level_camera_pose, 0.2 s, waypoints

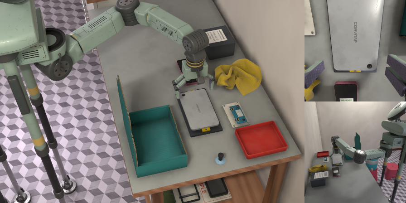R 100 1249 1200, 0 100 0, -98 0 -22, 120. Base. Camera 1303, -3 73 68, 100 5 0
R525812550500600500402500478120 B500500500

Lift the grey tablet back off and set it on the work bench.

hold
